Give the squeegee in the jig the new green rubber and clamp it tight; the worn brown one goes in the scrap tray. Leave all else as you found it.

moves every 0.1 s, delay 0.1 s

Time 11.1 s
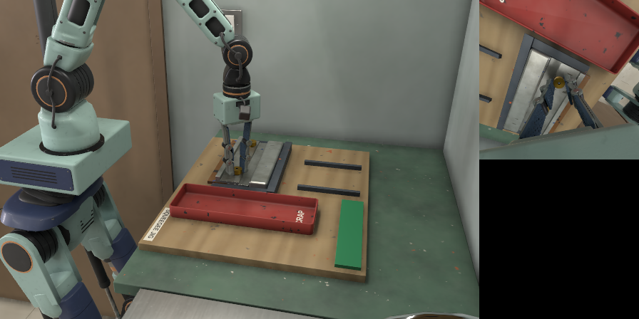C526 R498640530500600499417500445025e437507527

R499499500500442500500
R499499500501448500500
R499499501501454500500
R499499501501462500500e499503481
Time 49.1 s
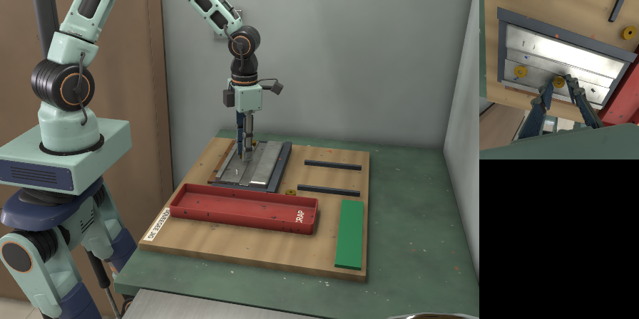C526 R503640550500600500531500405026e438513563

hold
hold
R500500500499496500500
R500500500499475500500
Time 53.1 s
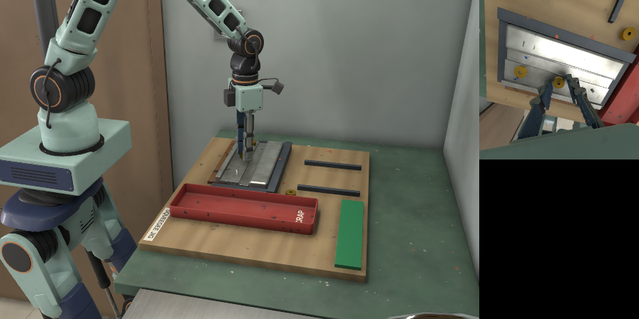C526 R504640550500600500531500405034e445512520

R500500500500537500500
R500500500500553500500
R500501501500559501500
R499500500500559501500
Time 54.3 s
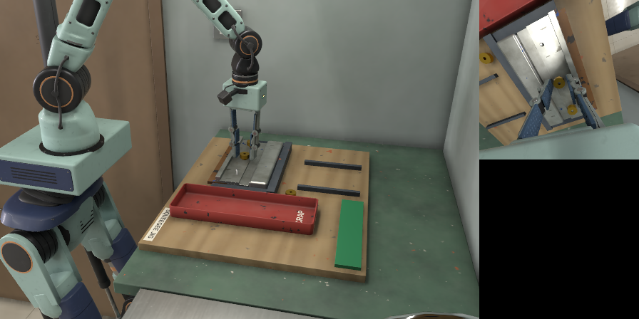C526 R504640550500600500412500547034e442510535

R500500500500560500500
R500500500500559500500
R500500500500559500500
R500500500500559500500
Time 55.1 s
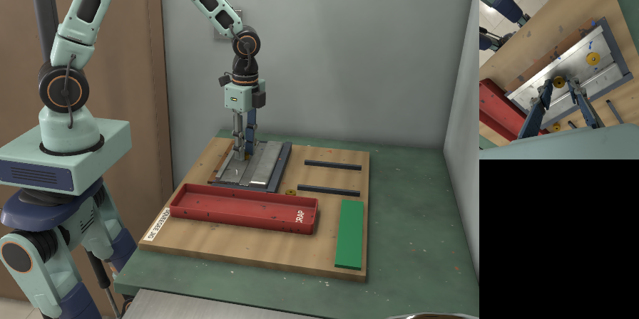C526 R504640550500600500566500575034e440510545

R499500500500559500500
R500500500500559500500
R500500500500559500500
R500500500500560501500e498503518
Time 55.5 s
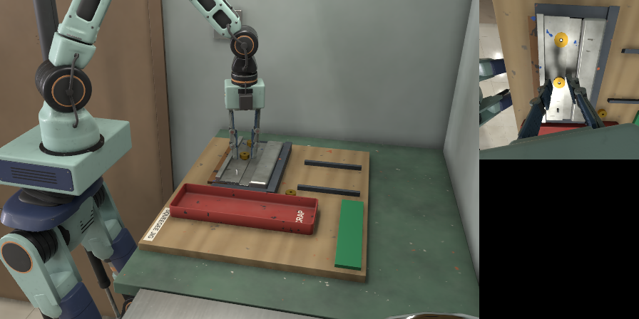C526 R504640550500600500600500496034e439510551

R500500500500560501500
R501501500500559500500
R500500500500560500500
R500500500500546500500
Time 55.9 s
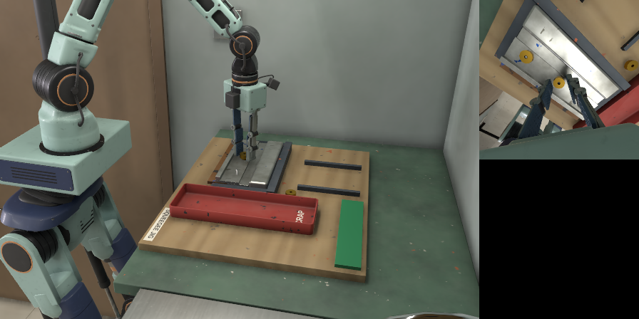C526 R504640550500600500558500418034e438512558

R500500500500521500500
hold
hold
hold
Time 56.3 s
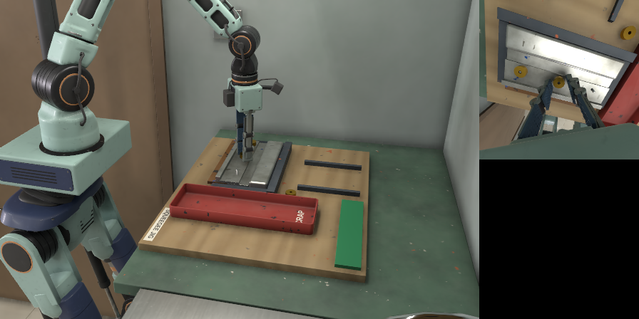C526 R503640550500600500531500405034e438513561

R500500500500500500481
hold
hold
hold
hold
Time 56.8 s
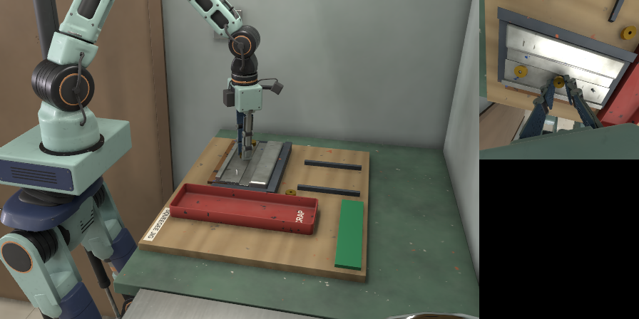C526 R503640550500600500531500405024e438513561

hold
R500500500499486500500
R500500500499463500500
R500500500500447500500
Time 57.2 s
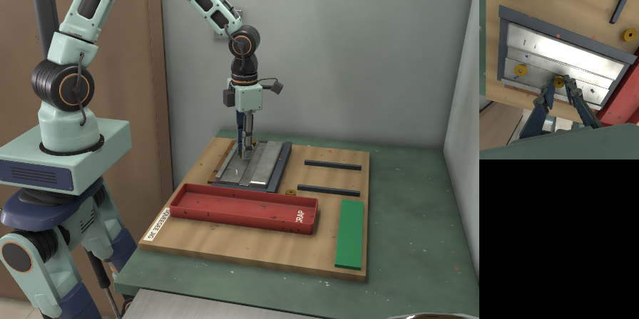C526 R503640550500600500538500408023e438512561

R500500500500442499500
R500500500500440499500
R500500500500441500500
R500500500500441500500
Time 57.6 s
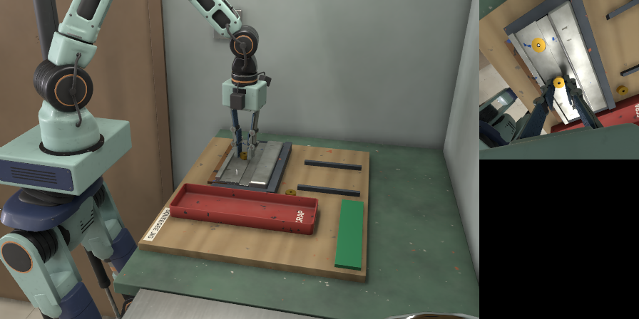C526 R504640550500600500595500468023e439511554

R500500500500440500500
R500500500500441500500
R500500500500440500500
R499500500500440500500
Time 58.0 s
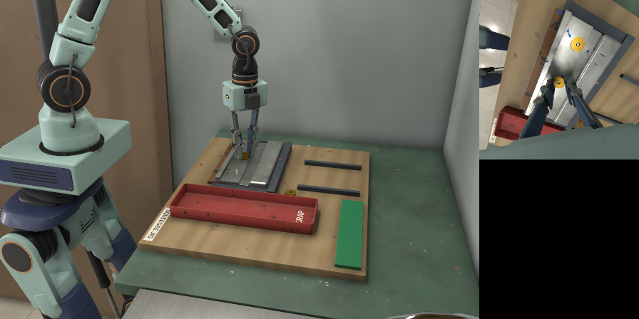C526 R504640550500600500585500553023e440510548

R499500500500441500500
R499500500500440500500
R499500500500441500500
R499500500500441500500
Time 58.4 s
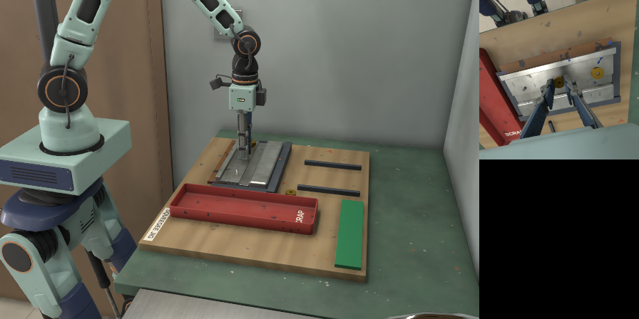C526 R504640550500600500511500599023e441509542

R499500499500441500500
R499500499500441500500e502500491
R500500499500440500500
R500500499500440500500
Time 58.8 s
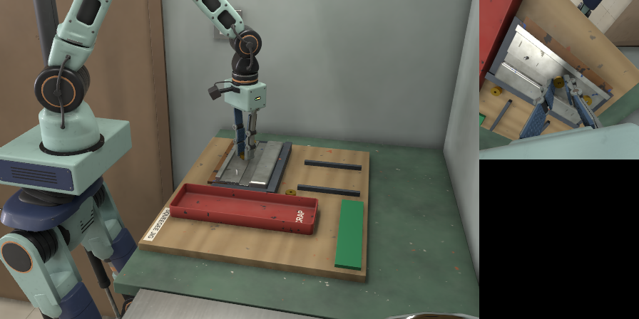C526 R504640551500600500429500571023e441509537

R500500499500440500500
R500500499500441500500
R500500499501440500500
R500500499501441500500
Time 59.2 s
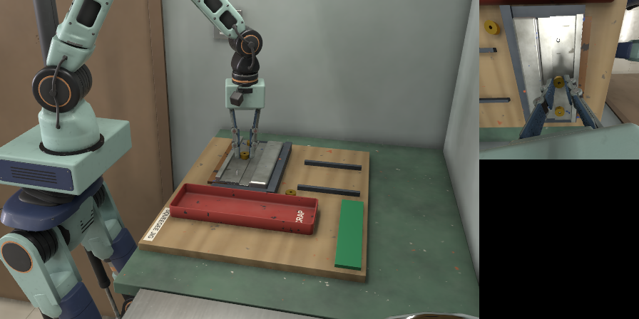C526 R504640551500600499401500488023e443510532

R500500499500442499500
R501500499500440499500
R501500499500441500500
R501500499501440500500e503503487
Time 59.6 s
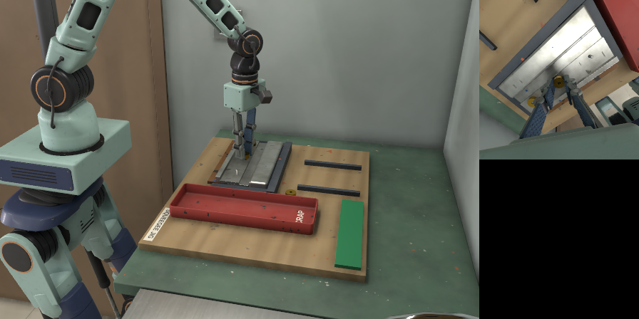C526 R504640550500600499447499415023e444511526

R501500500501440499500
R501500500500453499500e503505484
R501500500501477500500
R501500500501495500500
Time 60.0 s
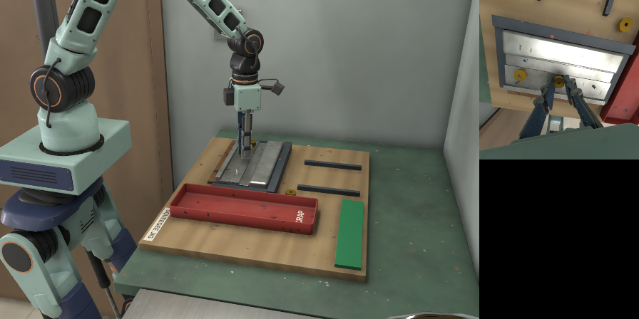C526 R504640550500600499527499404023e445513519

hold
hold
R501500500500501500511
hold
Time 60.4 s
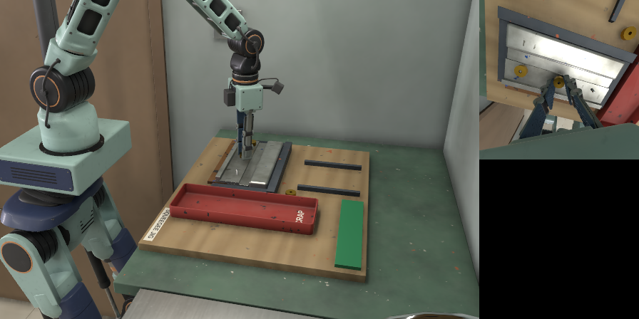C526 R504640550500600500531500405023e446513518

hold
hold
R499500500500514500500
R499500500500537500500
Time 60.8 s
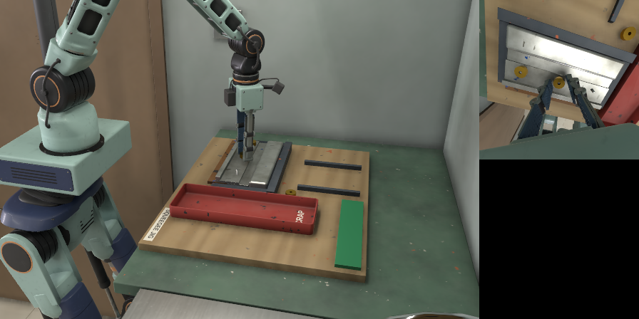C526 R504640550500600500528500404034e446513518

R500500500500553500500
R500500500500559500500
R500500500500560500500
R500500500499559500500
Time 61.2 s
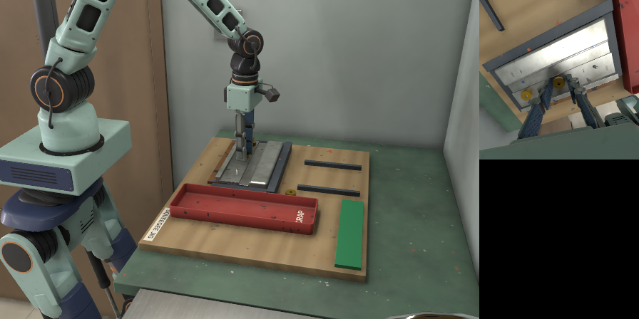C526 R504640550500600500452500412034e444511524

R500500500500559501500
R500500500500560501500
R500500500500559500500
R500500501499559500500
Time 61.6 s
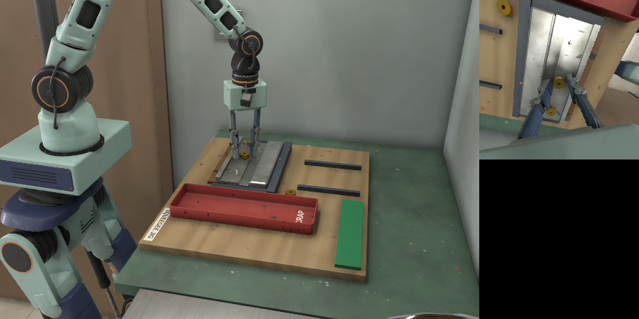C526 R504640550500600500401500483034e443510530

R499500500500560501500
R500500500500559501500
R500500499500559500500
R500500500500560500500
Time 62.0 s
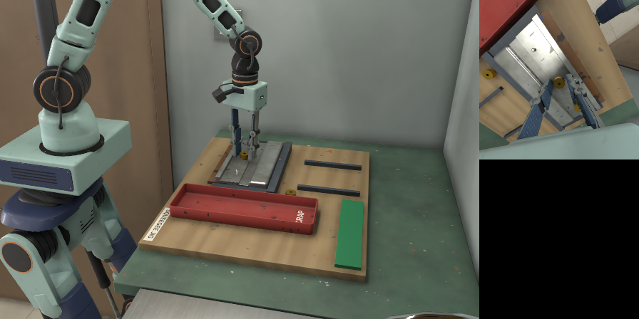C526 R504640550500600500425500566034e442510535

R499500500500560501500
R500500500500559501500
R500500500500559500500
R500500500500559500500
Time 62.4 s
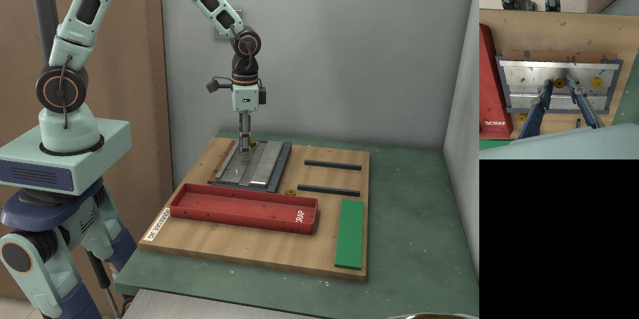C526 R504640550500600500506500600034e441509540

R500500500500559500500
R500500500500559501500
R500500500500559501500
R500500500500560500500e497501517
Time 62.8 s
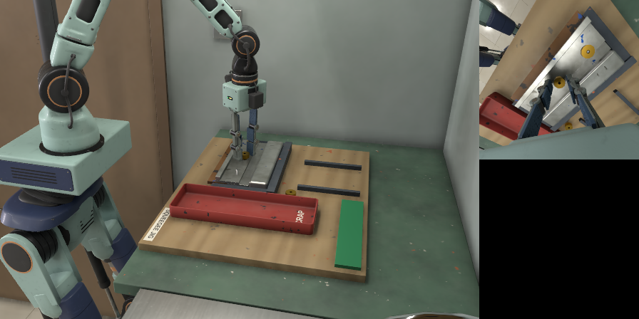C526 R504640550500600500582500558034e440510545

R500500500500559500500
R500500501500559500500
R500500500500559500500
R500500500500559501500
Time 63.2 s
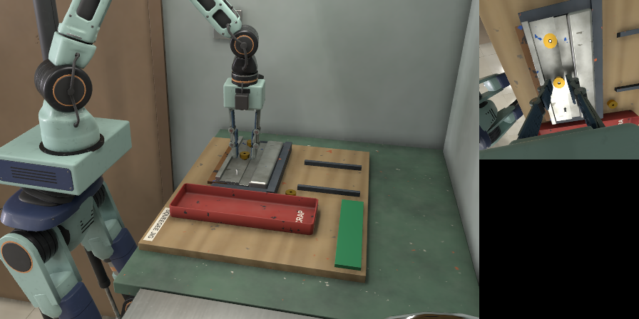C526 R504640550500600500596500472034e439510552

R500500500500559501500
R500501500500559500500
R500500500500560500500
R500500499500560500500e497509526
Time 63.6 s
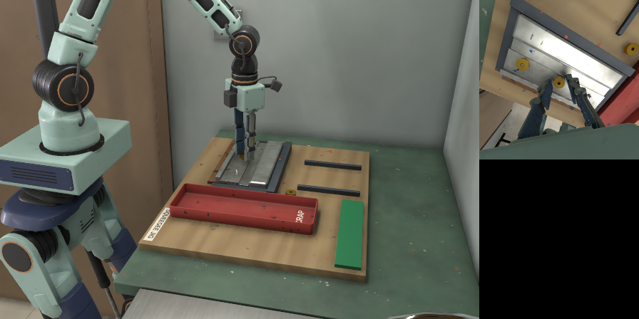C526 R503640550500600500538500408034e438512558

R500500500500546500500e496511530
R500500501499522500500
hold
hold
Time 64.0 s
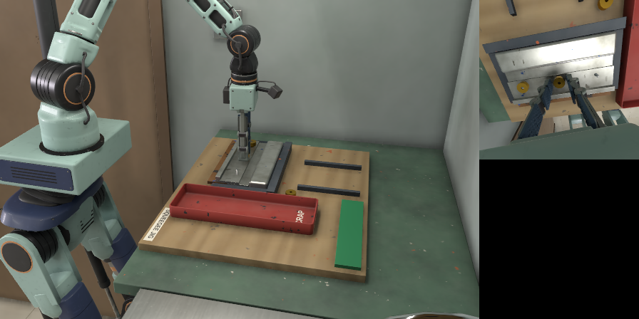C526 R503640551500600500485500401034e436515568

hold
hold
R500500500500500500481
hold
hold
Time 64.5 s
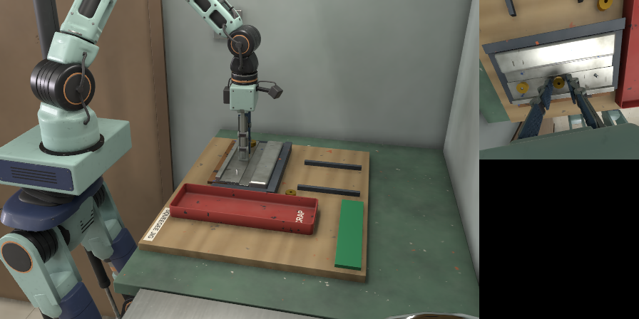C526 R504640550500600499486500401031e437515568

hold
hold
hold
R500500499500496500500
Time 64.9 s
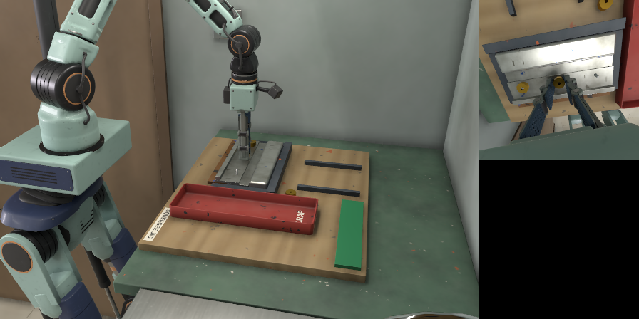C526 R504640551500600500486500401025e437515568

R500500500500475500500
R500500500500453500500
R500500500500442500500
R500500500500440500500
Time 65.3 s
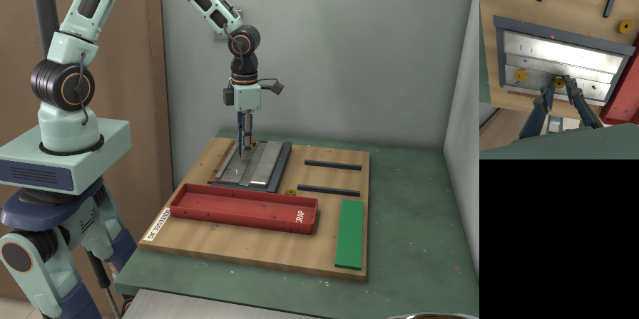C526 R504640551500600500533500405025e437514565

R499500500500440500500
R499500500500441500500
R499500500500441500500
R499500500500441500500
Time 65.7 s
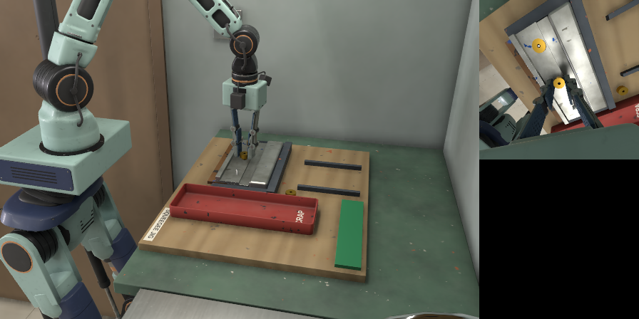C526 R504640551500600500595500467025e438511556

R499500500500441500500
R499500500500440499500
R499500500500440499500
R499500500500440500500
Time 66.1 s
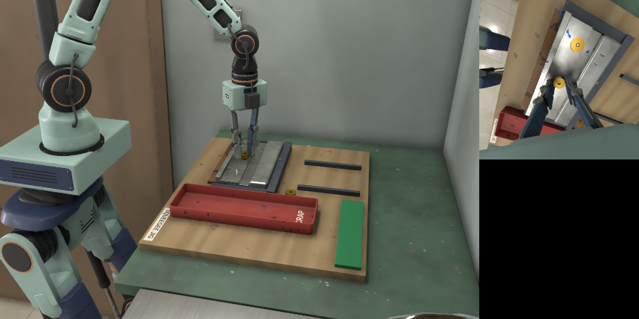C526 R504640551500600500585500553025e439510550

R499500500500440500500
R499500500500441500500
R499500500500440500500
R499500499500440500500
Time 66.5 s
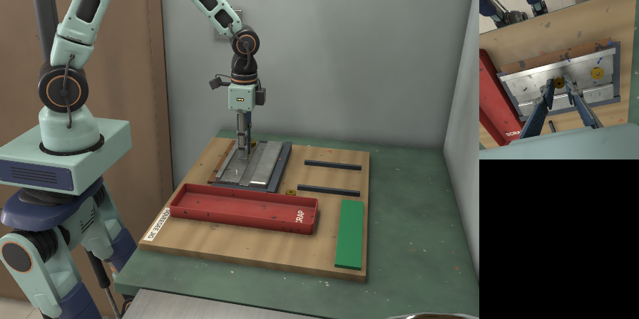C526 R504640550500600500512500599025e440509544

R499500499500440500500
R499500499500441500500e502500492
R500500499500441500500
R500500500500440500500
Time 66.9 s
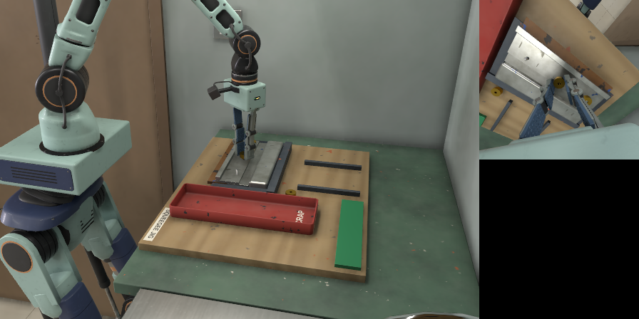C526 R504640550500600500429500570025e441509539

R500500500500441500500
R500500500500441500500
R500500500500441500500
R500500500500440499500
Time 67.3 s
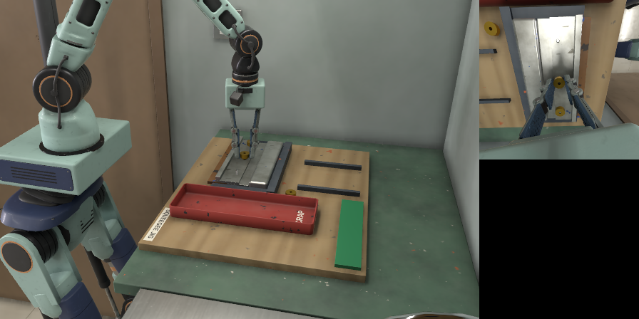C526 R504639550500600500401500489025e442509534

R500500500500440499500
R500500500500440499500
R500499500501441500500
R500499500501441500500
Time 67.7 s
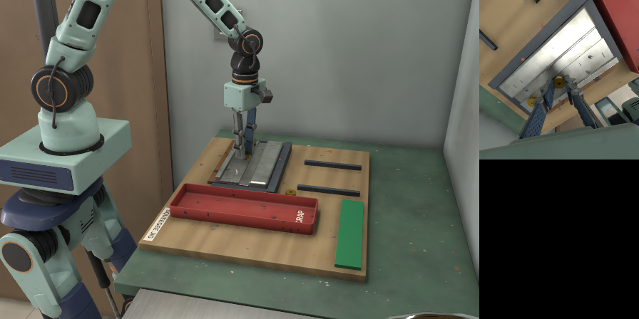C526 R504639550500600499447499415025e443510528

R500498500501441500500e501502488
R499497501501445500500e501503482
R500495501500465499500e501503482
R500493500e499501488
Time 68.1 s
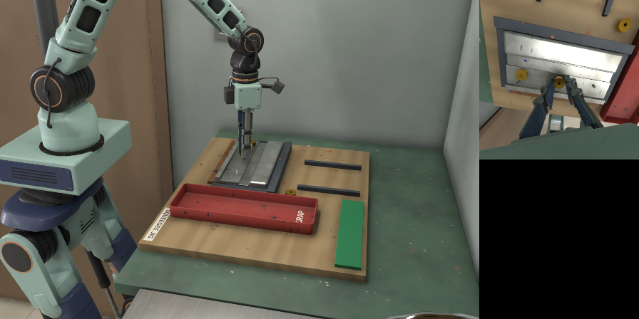C526 R504639550500600500527500404025e444512522

R500493500e498500493
R500494500e498500495
R500497500500500501500e499500497
R500499500
